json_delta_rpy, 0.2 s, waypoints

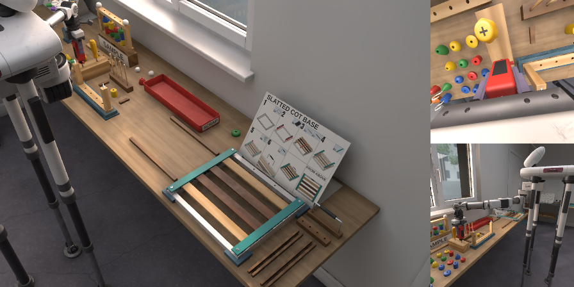R 600 581 173, 1 1 -100, -4 -100 -1, 42. Base. Camera -175 -1323 1310, 49 54 -68, 74 -67 0

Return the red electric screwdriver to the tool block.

{"arm": {"position": {"x": 0.4, "y": -0.4, "z": -0.9}, "rotation": {"roll": -0.2, "pitch": -0.2, "yaw": 0.0}, "grip": 0.50}, "base": {"forward": 0.1, "left": -0.1, "turn_left": 0.0}}
